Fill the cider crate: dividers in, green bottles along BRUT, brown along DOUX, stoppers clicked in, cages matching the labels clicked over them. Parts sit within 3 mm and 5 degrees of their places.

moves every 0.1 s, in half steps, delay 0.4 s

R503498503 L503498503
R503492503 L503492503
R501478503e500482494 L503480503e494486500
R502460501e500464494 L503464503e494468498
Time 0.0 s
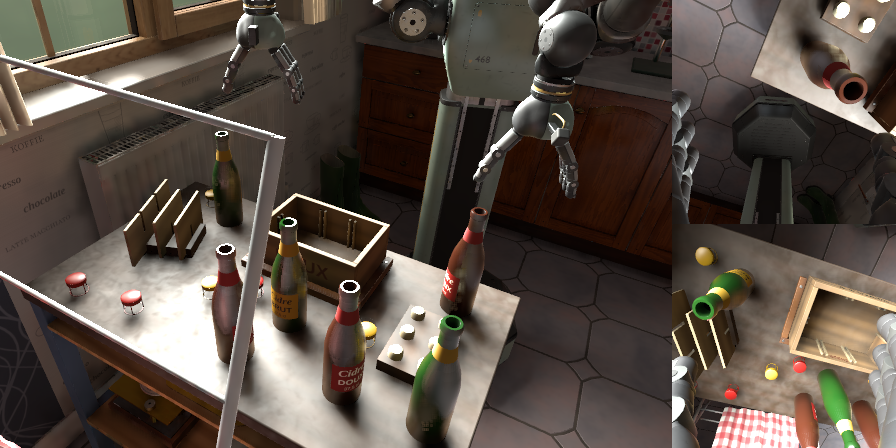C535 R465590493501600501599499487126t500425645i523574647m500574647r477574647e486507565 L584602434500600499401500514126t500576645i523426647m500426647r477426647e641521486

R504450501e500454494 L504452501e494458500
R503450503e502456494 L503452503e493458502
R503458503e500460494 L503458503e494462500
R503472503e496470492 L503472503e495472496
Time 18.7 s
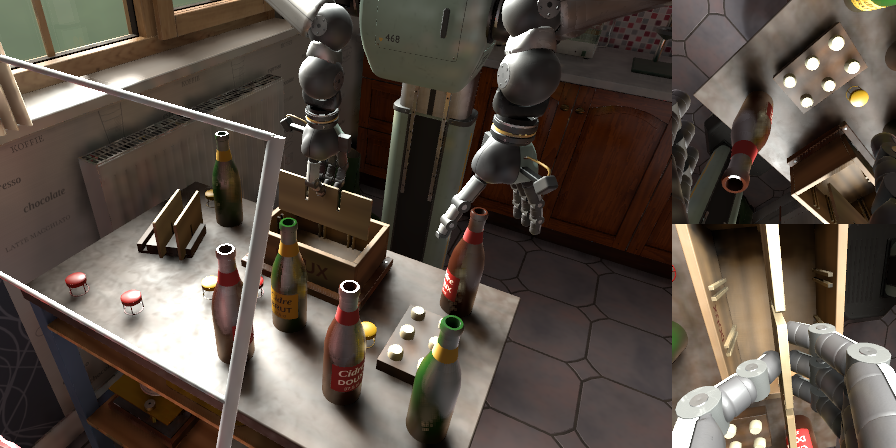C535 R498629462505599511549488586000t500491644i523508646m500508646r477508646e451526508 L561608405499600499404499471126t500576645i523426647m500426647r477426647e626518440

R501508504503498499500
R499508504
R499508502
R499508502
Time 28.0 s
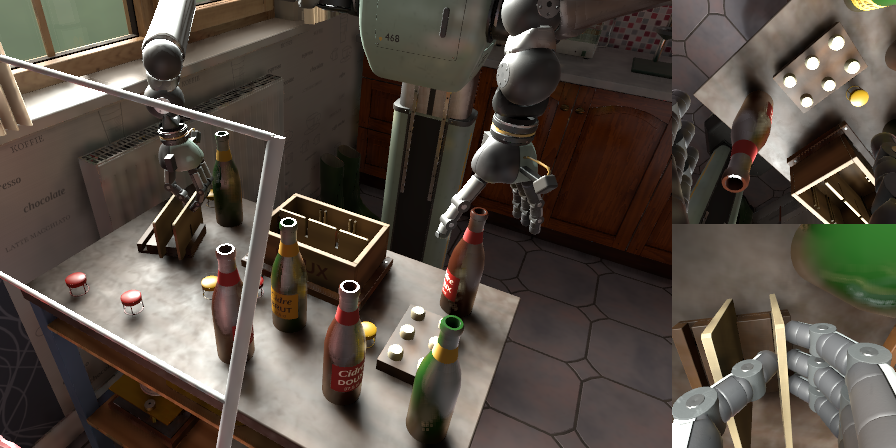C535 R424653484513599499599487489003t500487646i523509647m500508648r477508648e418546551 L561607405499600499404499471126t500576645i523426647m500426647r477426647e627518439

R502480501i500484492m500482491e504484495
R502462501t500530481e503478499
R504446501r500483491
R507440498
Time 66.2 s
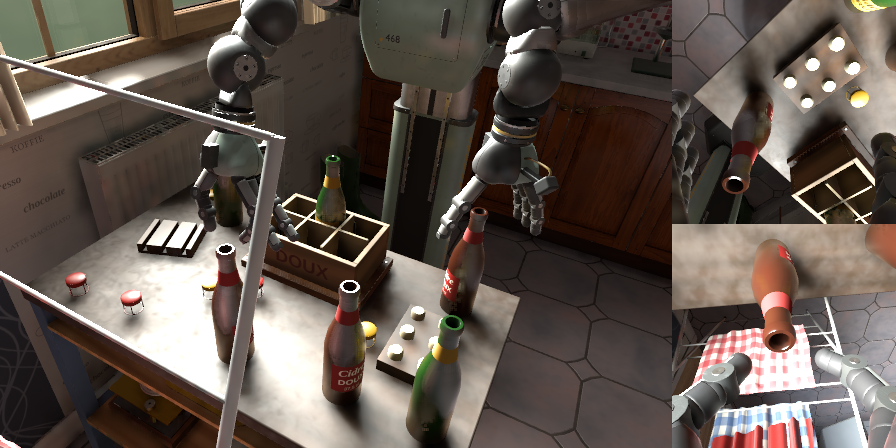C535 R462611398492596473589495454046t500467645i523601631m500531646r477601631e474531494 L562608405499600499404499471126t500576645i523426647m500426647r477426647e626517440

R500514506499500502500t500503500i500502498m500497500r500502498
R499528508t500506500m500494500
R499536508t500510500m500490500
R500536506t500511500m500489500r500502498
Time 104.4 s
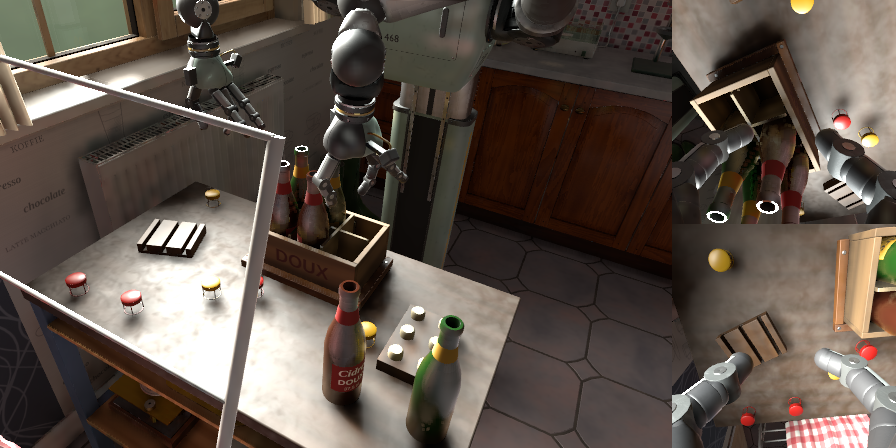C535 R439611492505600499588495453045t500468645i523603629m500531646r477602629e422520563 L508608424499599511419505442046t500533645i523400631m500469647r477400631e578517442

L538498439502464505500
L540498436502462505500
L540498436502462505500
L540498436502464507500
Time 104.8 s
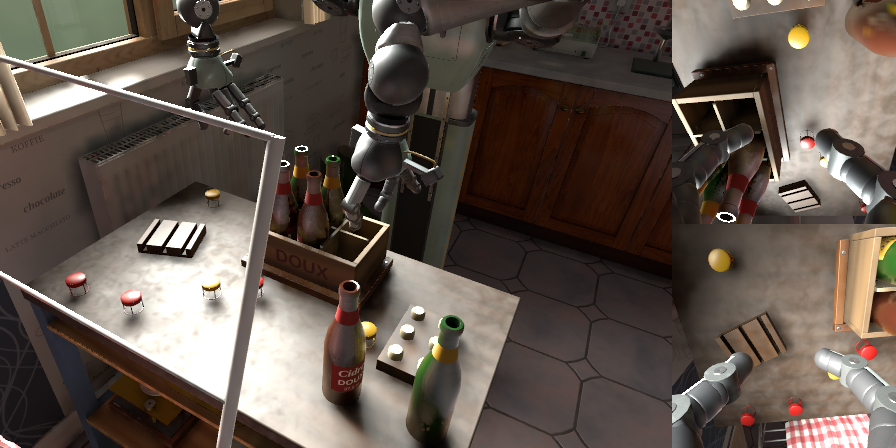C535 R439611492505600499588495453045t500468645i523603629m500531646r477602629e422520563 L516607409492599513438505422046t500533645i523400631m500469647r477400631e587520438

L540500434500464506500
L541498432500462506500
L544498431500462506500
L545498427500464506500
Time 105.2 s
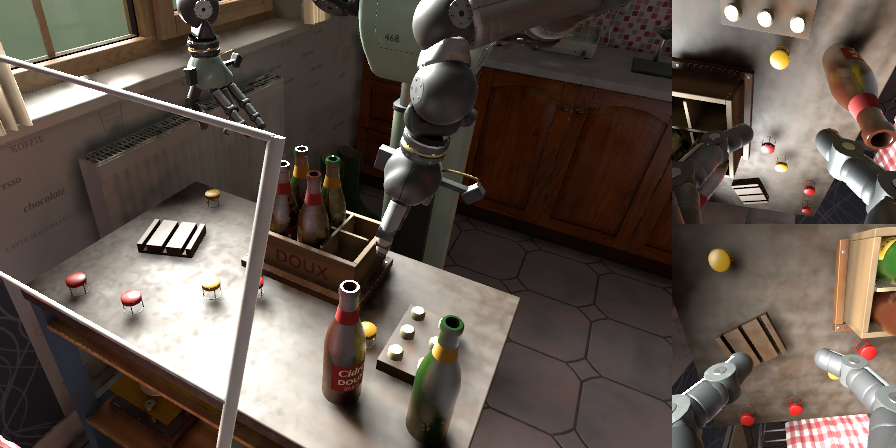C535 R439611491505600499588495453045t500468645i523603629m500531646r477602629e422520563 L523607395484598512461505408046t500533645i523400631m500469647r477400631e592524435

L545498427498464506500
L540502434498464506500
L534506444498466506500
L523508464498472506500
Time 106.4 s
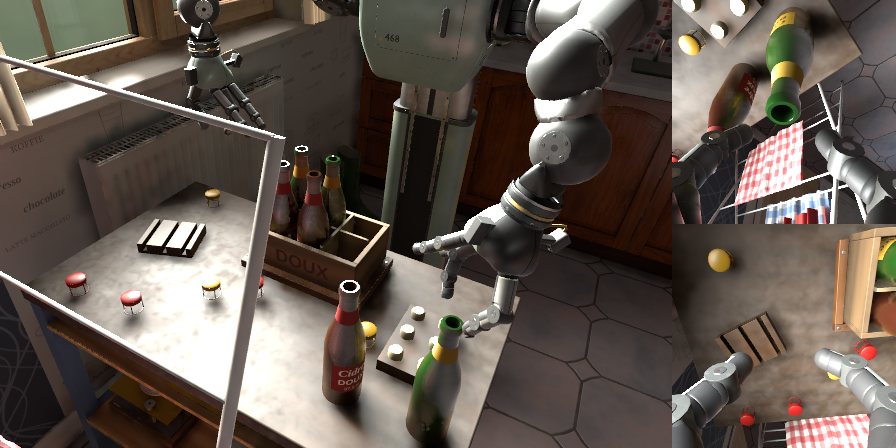C535 R440610491505600499588495453045t500468645i523603629m500531646r477602629e422520563 L542610361470595497525505403046t500533645i523400631m500469647r477400631e598534432

L504536508t500490500m500510500
L502538505t500488500i500497497m500512500r500497497
L501536503m500508500
L501532503t500496498i500498498m500508497r500497498
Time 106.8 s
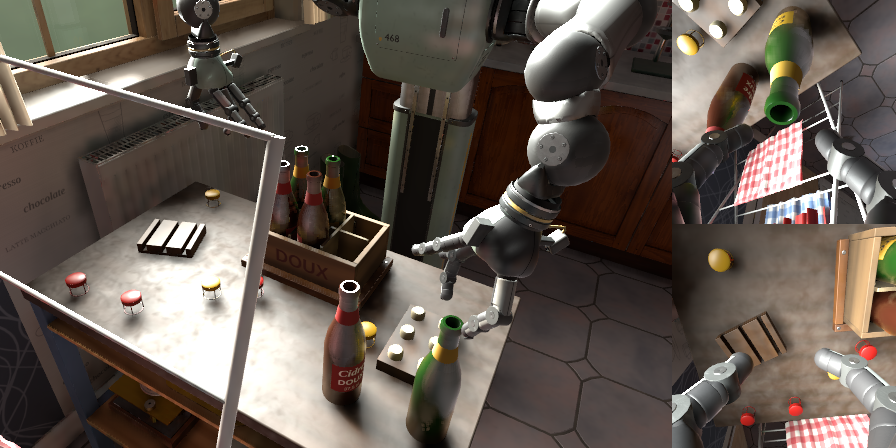C535 R439611491505600499588495453045t500468645i523603629m500531646r477602629e422520563 L541611361470595496525504403045t500532645i523400631m500470647r477400631e599535431

L503520503t500492496i500501500m500518492r500500499
Lt500486493i500503502m500526487r500504503
Lt500485494i500505504r500506505
Lt500483494i500504503m500525489r500506505
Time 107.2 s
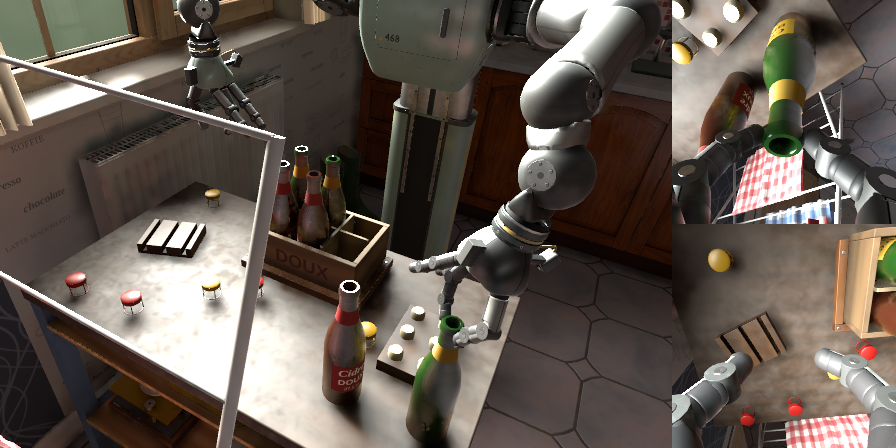C535 R440610491505600499588495453045t500468645i523603629m500531646r477602629e422520563 L541619361470595496525504403026t500522645i523401632m500479648r477401632e600539431

Li500503502r500506505
Lr500507505
Li500501500r500506504
Lr500503502
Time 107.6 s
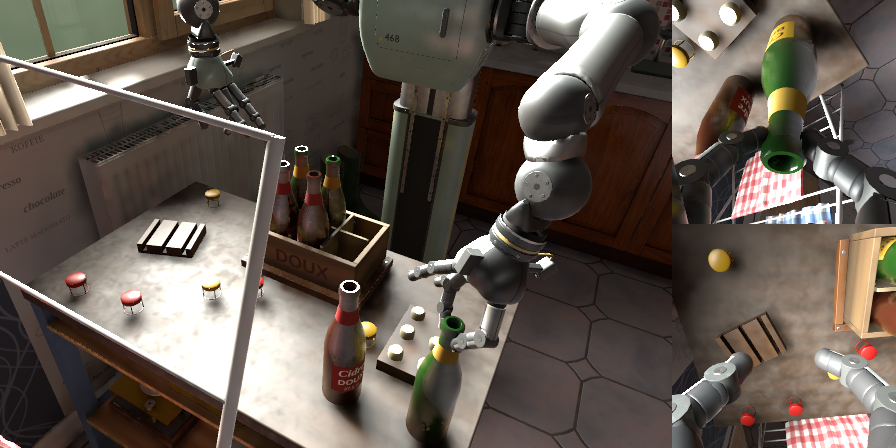C535 R439611492505600499588495453045t500468645i523603629m500531646r477602629e422520563 L542621361470595496525504403019t500520644i523407637m500483645r477403634e601541430

L501496503r500502501
L501480503r500502501
L501460504
L498440512i500496497r500503502
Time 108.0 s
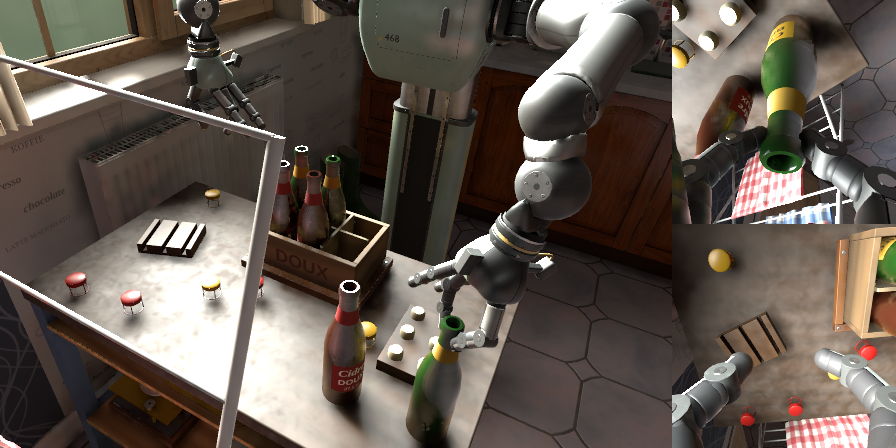C535 R439611492505600499588495453045t500468645i523603629m500531646r477602629e422520563 L542621361470595496525504403019t500519644i523412641m500482645r477409639e601541430

L496430524
L495428538e518458509
L491434550e528462510
L487446561r500499499e535474508
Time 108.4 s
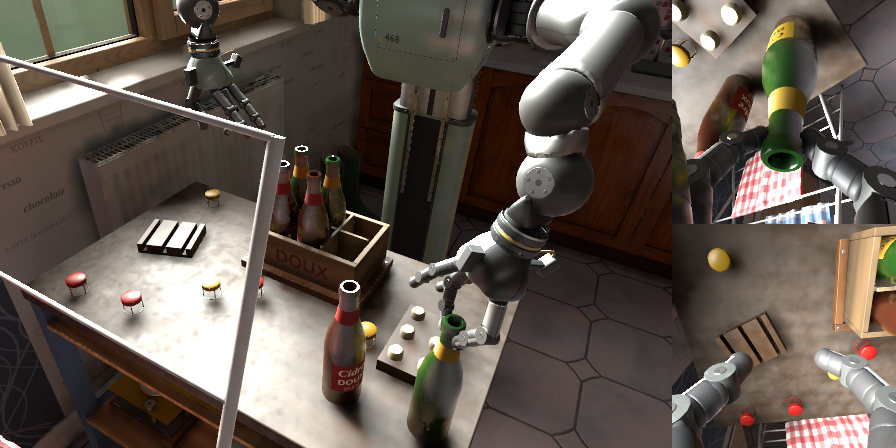C535 R439611491505600499588495453045t500468645i523603629m500531646r477602629e422520563 L542619361470595496525504403019t500520644i523416643m500483646r477413641e601539431

L483456572e537478509
L481464584e537482509
L479466595r500502501e535488508
L477468600e531488509
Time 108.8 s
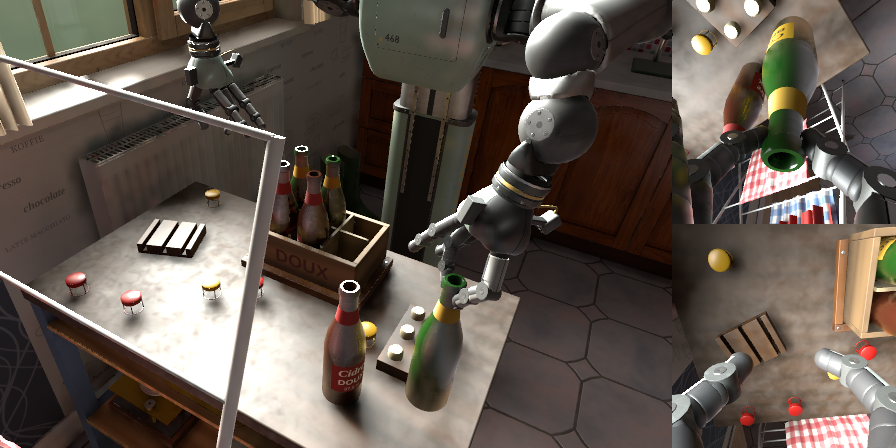C535 R440610491505600499588495453045t500468645i523603629m500531646r477602629e422520564 L540607366470595496525503403019t500520644i523417643m500483646r477415643e607531432

L477470602
L477470602t500483493r500503501
L479470603e509472512
L479472603e504468512
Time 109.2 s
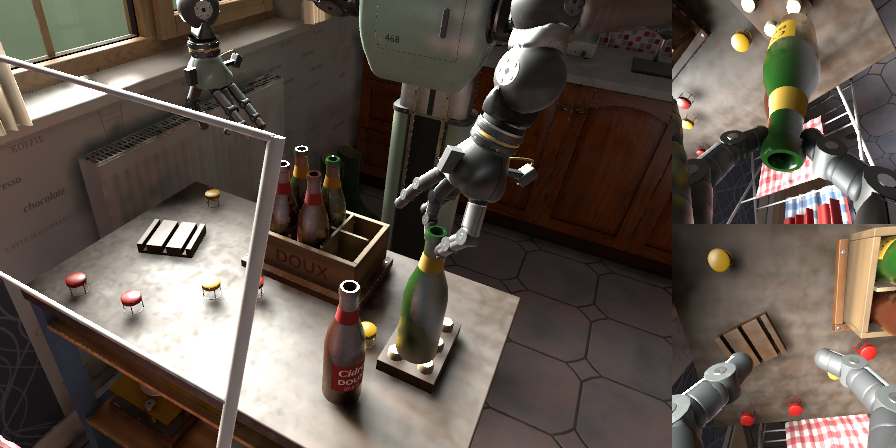C535 R440611491505600499588495453045t500468645i523603629m500531646r477602629e422520563 L536598385470595495526503403019t500520644i523417643m500483646r477415642e618527434

L478472605r500503501e497474509
L478476605e492484506
L478480605e484486503
L479484603e478486501
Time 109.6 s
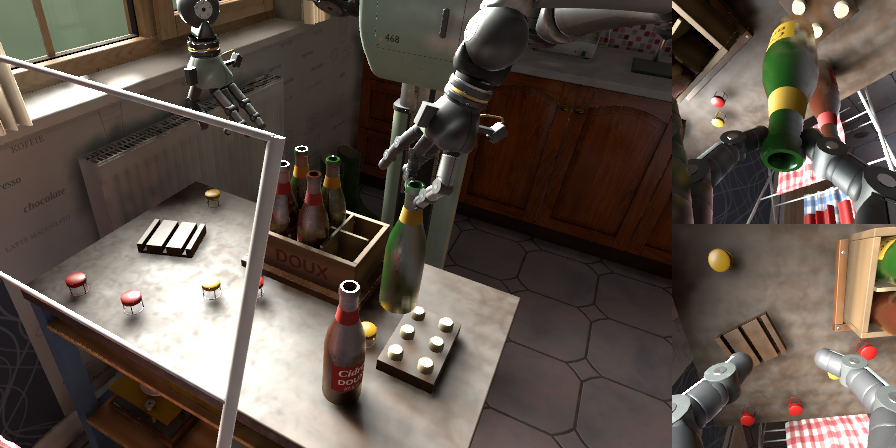C535 R440610491505600499588495453045t500468645i523603629m500531646r477602629e422520563 L531594404470595495526503403019t500520644i523417643m500483646r477418644e623523436

L479488601e472484501
L481492597e468484501
L482494587e465486503
L487496574e465488503
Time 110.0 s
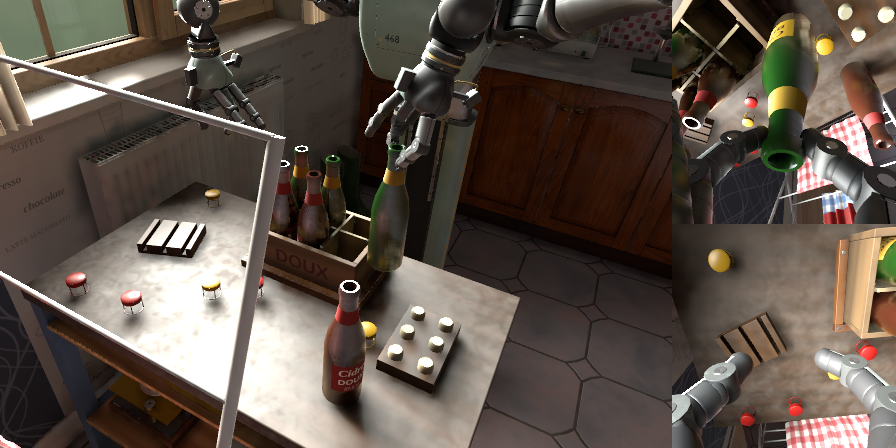C535 R439611491505600499588495453045t500468645i523603629m500531646r477602629e422520563 L526589429470595495526503403019t500520644i523417643m500483646r477421644e622519438

L489496562e471488503
L492498546
L496504535
L499510521
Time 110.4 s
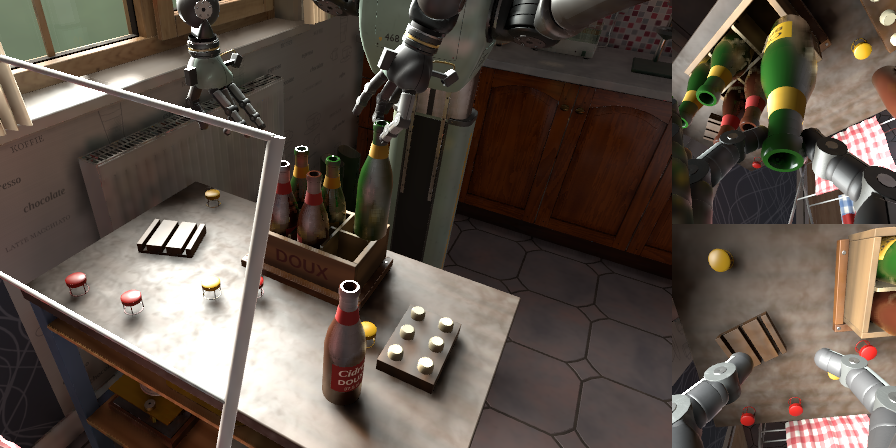C535 R439611492505600499588495453045t500468645i523603629m500531646r477602629e422520563 L521589450470595495526504403019t500520644i523417643m500483646r477421645e616516438

L500514511
L503506503
L504498501
hold
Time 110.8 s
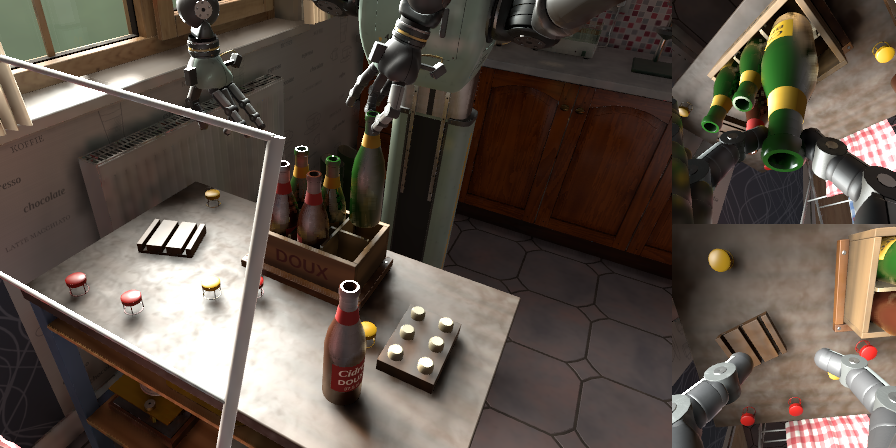C535 R439611492505600499588495453045t500468645i523603629m500531646r477602629e422520563 L519590460469595496525504403019t500520644i523417643m500483646r477421645e610514439

hold
hold
hold
L502494501
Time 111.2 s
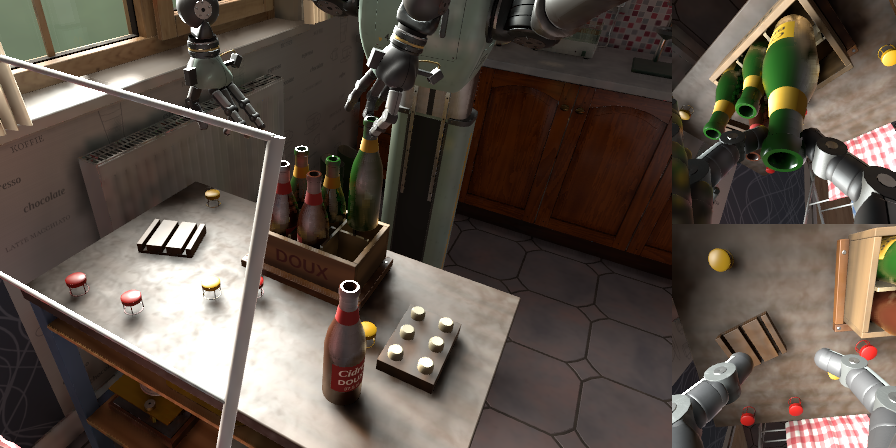C535 R439611491505600499588495453045t500468645i523603629m500531646r477602629e422520563 L518593461470595496525504403019t500520644i523417643m500483646r477421645e609515438

hold
hold
hold
L503498503
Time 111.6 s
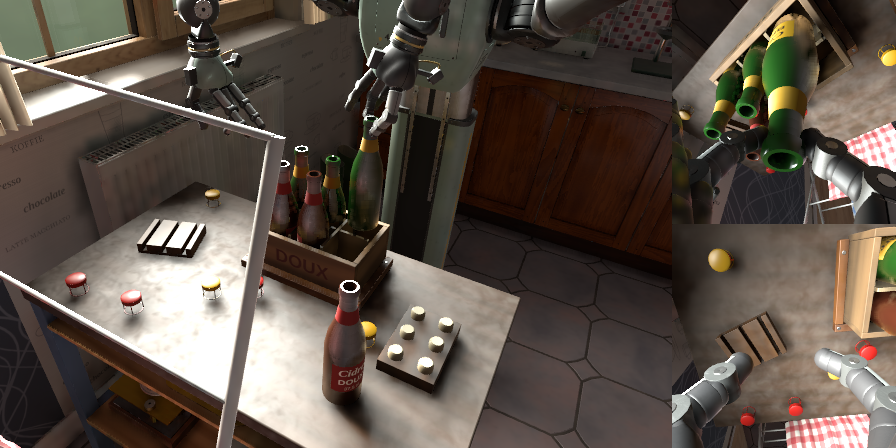C535 R439611491505600499588495453045t500468645i523603629m500531646r477602629e422520563 L518593462469595496525504403019t500520644i523417643m500483646r477421645e609515438

L503502503
L504506501
L504506501
L504506501
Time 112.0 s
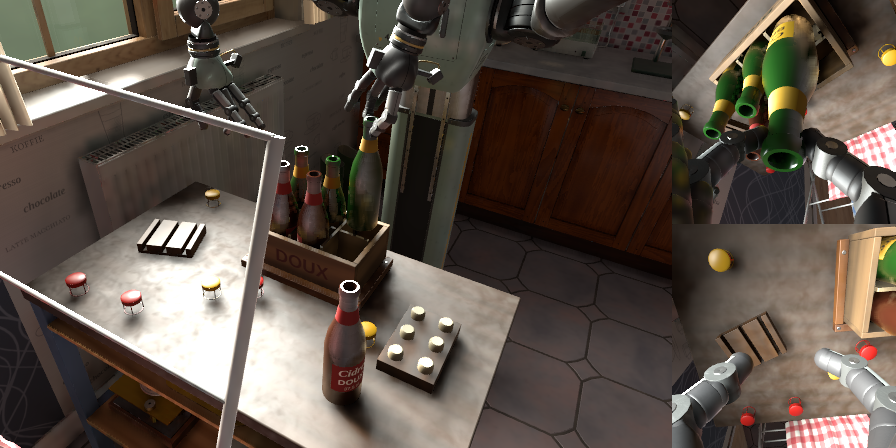C535 R439611491505600499588495453045t500468645i523603629m500531646r477602629e422520563 L518593461469595496525504403019t500520644i523417643m500483646r477421645e609515438

L503504503
L503504503
L504504501
hold
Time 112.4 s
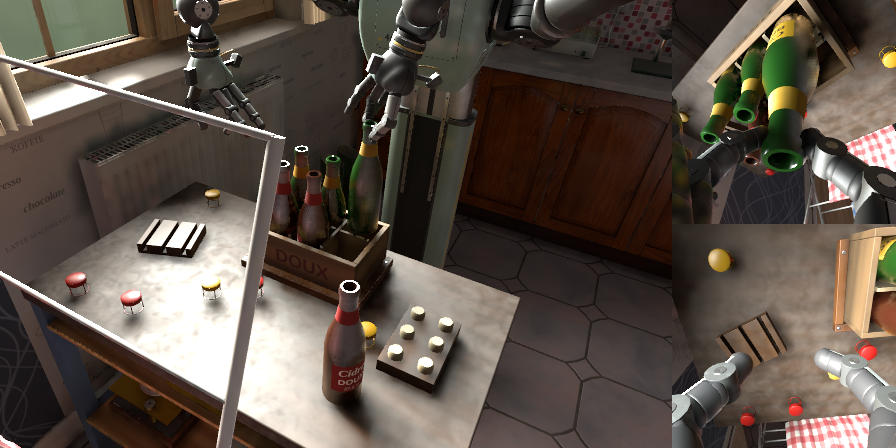C535 R439611491505600499588495453045t500468645i523603629m500531646r477602629e422520563 L518595461470595496525504403019t500520644i523417643m500483646r477421645e609516437

L504496501
L503494503
hold
hold
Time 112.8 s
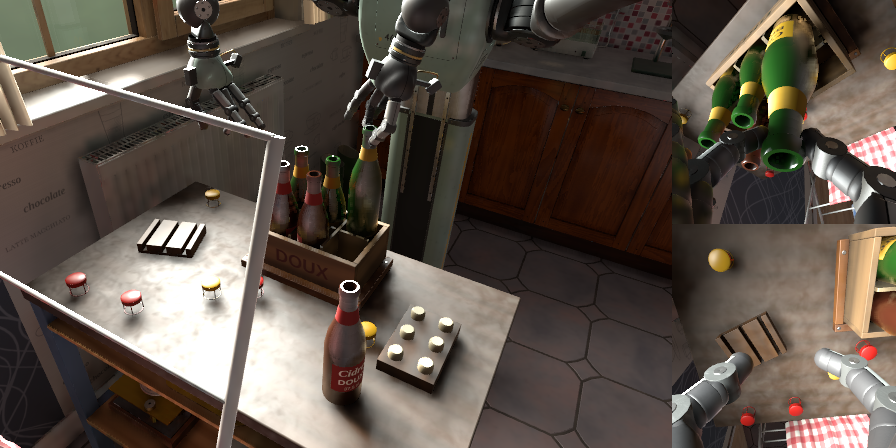C535 R439611491505600499588495453045t500468645i523603629m500531646r477602629e422520563 L518597461470595496525504403019t500520644i523417643m500483646r477421645e608518437

hold
L504520501
L504546499
L504564499e488534487
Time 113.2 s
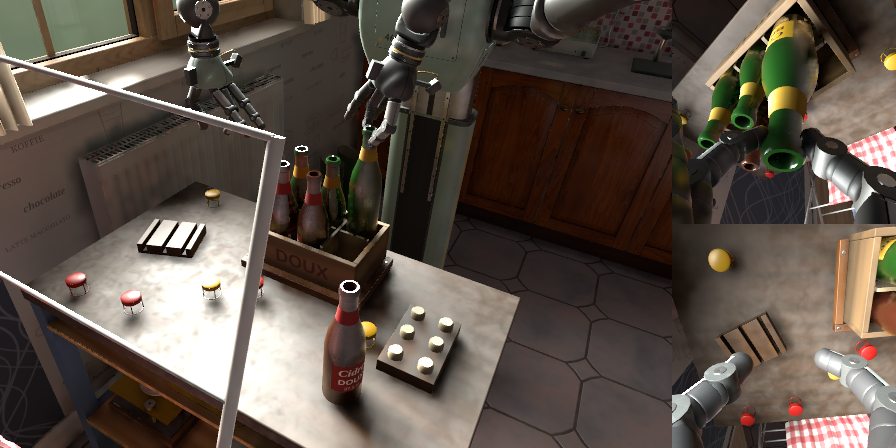C535 R439611491505600499588495453045t500468645i523603629m500531646r477602629e422520563 L518597462469595496525504403019t500520644i523417643m500483646r477421645e608518437

L502566501e483536488
L503554503e484534490
L503538503e490526492
L504520501e497514497
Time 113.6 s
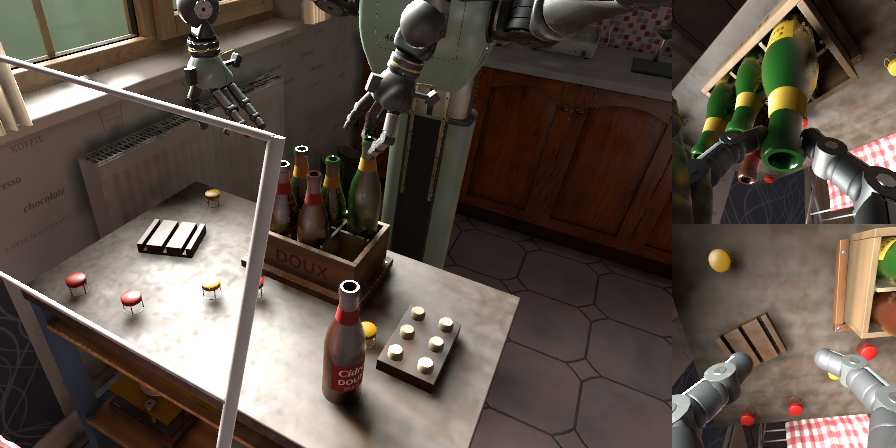C535 R439611492505600499588495453045t500468645i523603629m500531646r477602629e422520563 L518603461470595496525504403019t500520644i523417643m500483646r477421645e607521435

L504512501
L504506501
L504502501
L504500501
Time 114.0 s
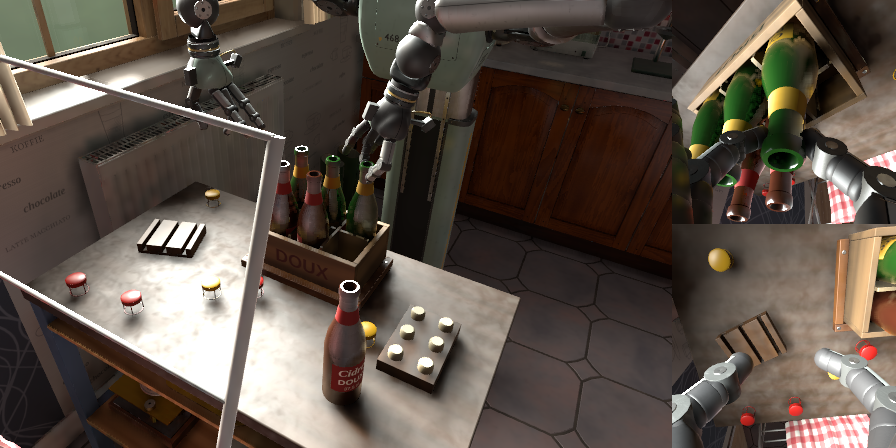C535 R439611491505600499588495453045t500468645i523603629m500531646r477602629e422520563 L518617461470595496525504403019t500520644i523417643m500483646r477421645e604528433

hold
hold
L501506503t500491497i500497498m500513496
Lt500501500i500499500m500501500
Lm500499500
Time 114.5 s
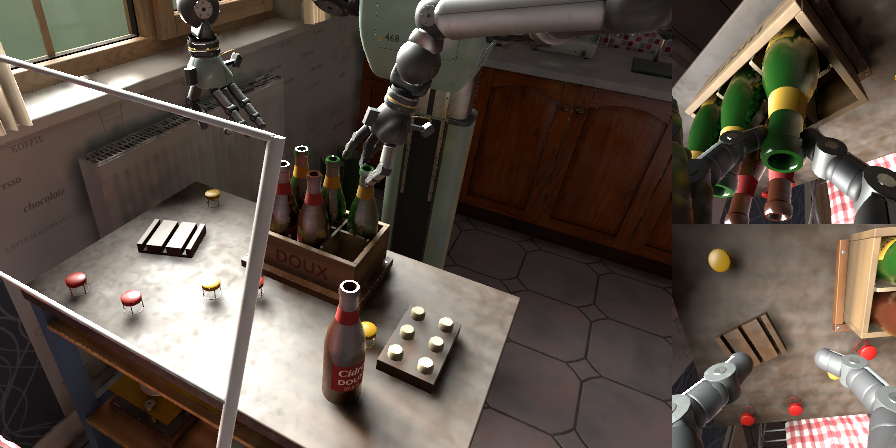C535 R439611492505600499588495453045t500468645i523603629m500531646r477602629e422520563 L518619461469595496525504403019t500520644i523417643m500483646r477421645e604530433

L502504501t500501500
L502502501m500499500
L503500503t500501500m500499500r500498499
L503498503t500505500i500496497m500494500r500494497
Lt500511500i500489493m500489500r500486492
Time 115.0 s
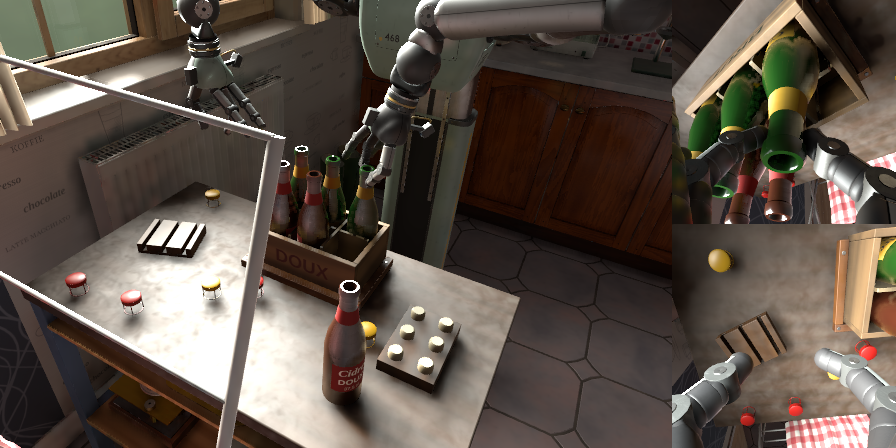C535 R440611492505600499588495453045t500468645i523603629m500531646r477602629e422520563 L518619461469595496525504403022t500521644i523417644m500482646r477421645e604530432

Lt500514500i500486490m500489500r500484490
Lt500508500i500487490m500493500r500484490
Lt500503500i500491493r500489492
L502494501i500494495r500493495
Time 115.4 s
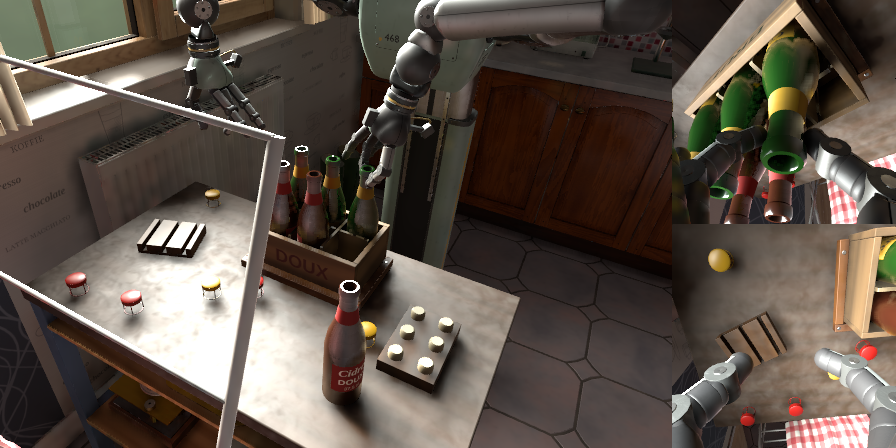C535 R439611491505600499588495453045t500468645i523603629m500531646r477602629e422520563 L518619461469595496525504403026t500523644i523416643m500479646r477420644e604530432

L502478501
L502462501r500498498
L503458503
L503462499500496500500
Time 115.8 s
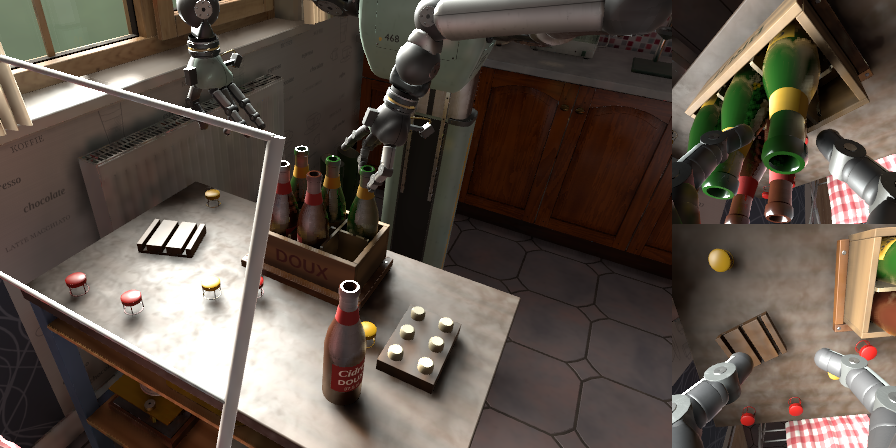C535 R439611492505600499588495453045t500468645i523603629m500531646r477602629e422520563 L518619461469595496525504403046t500533644i523401632m500469646r477401632e604530432

L500468483501490498500r500497497
L496476463501486496500
L490482437501482496500r500496496e499490504
L489486416501478496500e499494502
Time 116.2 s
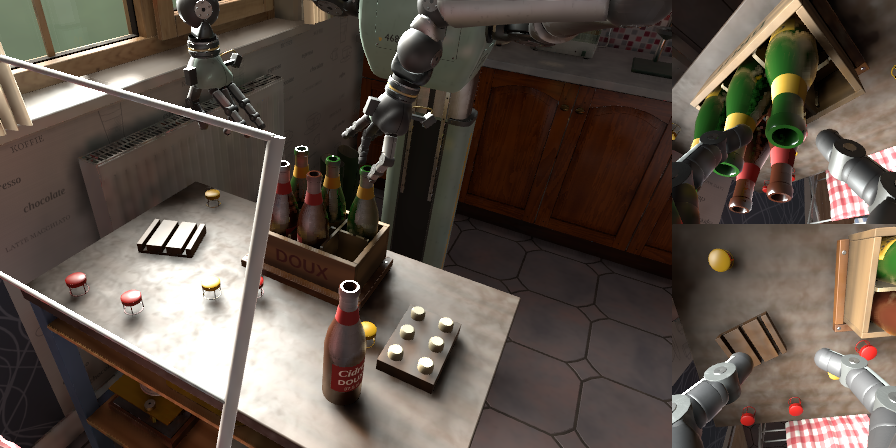C535 R439611492505600499588495453045t500468645i523603629m500531646r477602629e422520563 L518613461469595496525504403046t500533644i523398630m500469646r477400631e605526434

L490490403501476496500r500496496e496500501
L490496397501474496500r500496496e488506498
L489498394501472496500e480506497
L490500395501472496500i500499499e471506498
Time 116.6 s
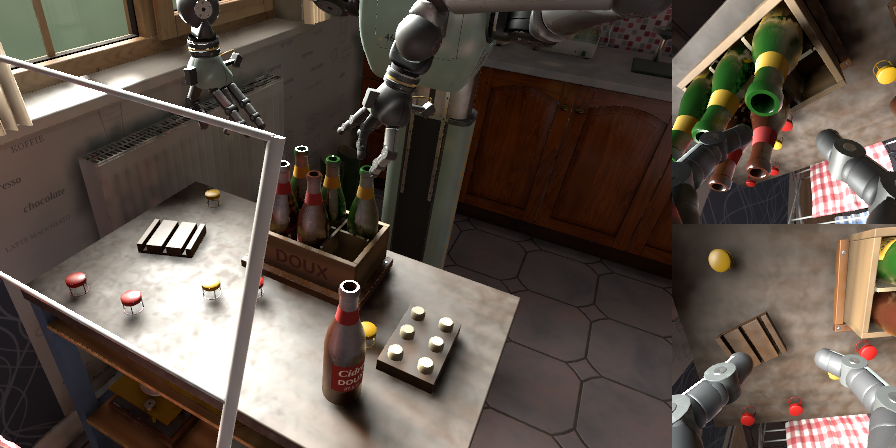C535 R439611492505600499588495453045t500468645i523603629m500531646r477602629e422520563 L517607453472596494535504406046t500533644i523398630m500469646r477400632e606523435

L490500395503470497500e466508499
L488500396503470497500e458508500
L489502394501470496500e446508502
L490502395501472496500
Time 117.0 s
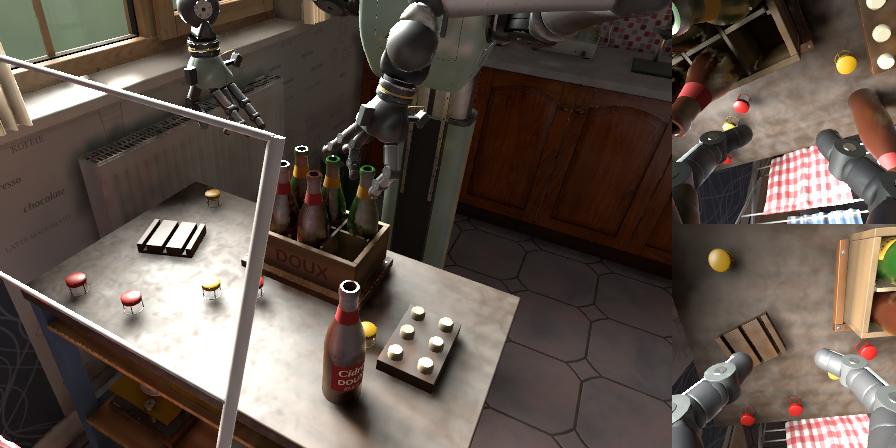C535 R439610491505600499588495453045t500468645i523603629m500531646r477602629e422520563 L514606431476597491553505415046t500533644i523398630m500469646r477401632e604524434

L490502395503474497500
L490502397503474499500
L490504407501476498500
L493508423501480498500
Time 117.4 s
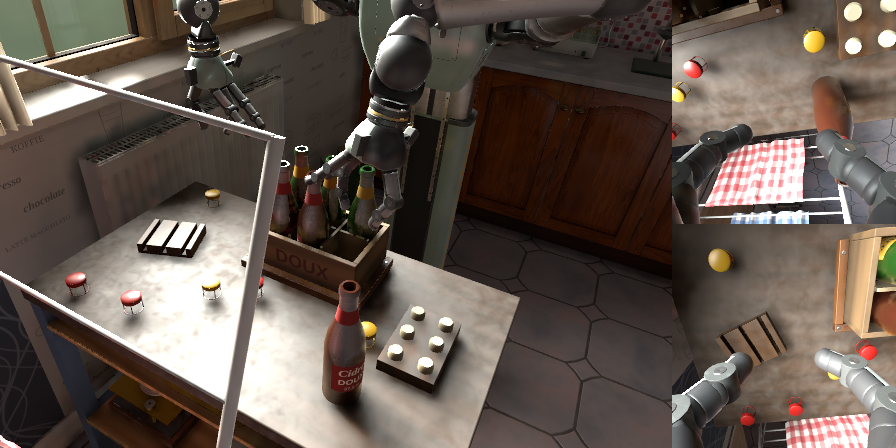C535 R439611491505600499588495453045t500468645i523603629m500531646r477602629e422520563 L511607407482598489570505429046t500533644i523398630m500469646r477401632e595525435

L496512452501484498500
L499512474500488500500
hold
L504500499498498499500
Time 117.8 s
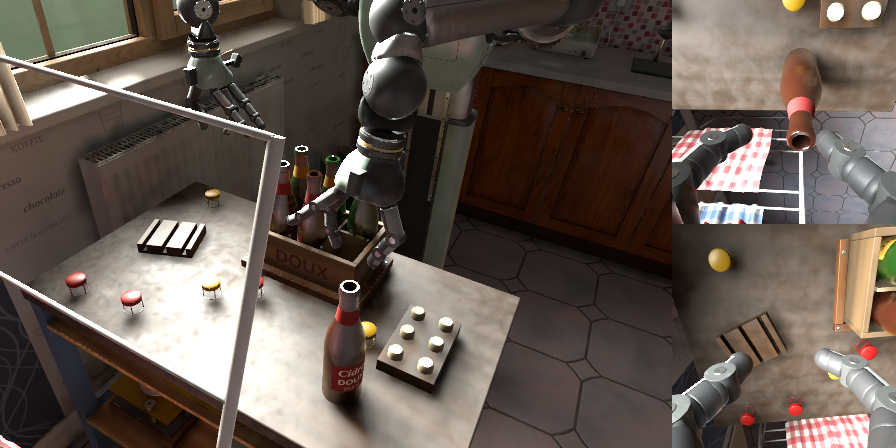C535 R439611491505600499588495453045t500468645i523603629m500531646r477602629e422520563 L508608385486598489583506444046t500533644i523398630m500469646r477401632e579529437

hold
hold
hold
hold
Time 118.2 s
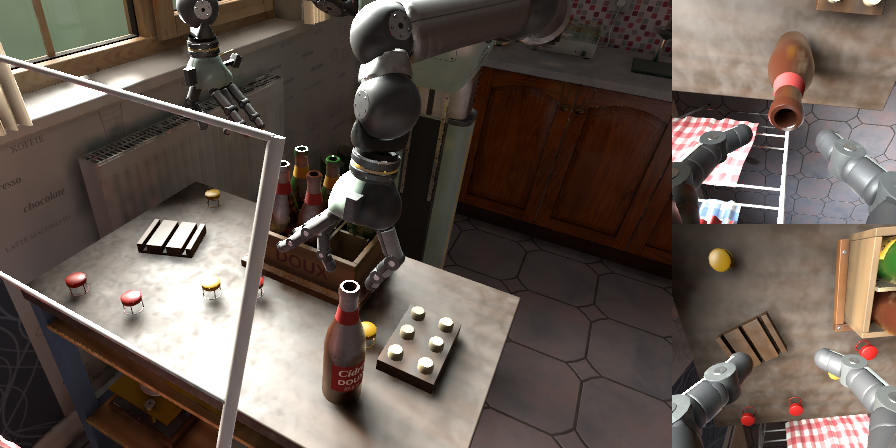C535 R439611492505600499588495453045t500468645i523603629m500531646r477602629e422520563 L507610378488599489587506451046t500533644i523398630m500469646r477401632e568534440

L504500506
L506500506
hold
hold
